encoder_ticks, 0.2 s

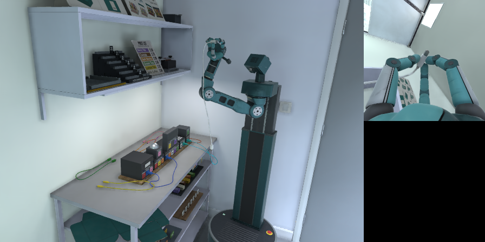R joints 47 102 98 68 -110 18, 487 -126 1666, 83 26 49, -48 -11 87, 11, tips 0 -19 153, 10 6 150, -10 6 150. Torso joints 615. Base. Camera 1753 496 1671, -81 -51 -30, -54 84 4
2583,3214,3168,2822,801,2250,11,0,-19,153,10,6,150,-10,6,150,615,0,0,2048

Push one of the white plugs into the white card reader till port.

2584,3214,3166,2823,801,2249,0,0,-8,148,5,1,147,-6,1,147,615,0,0,1983
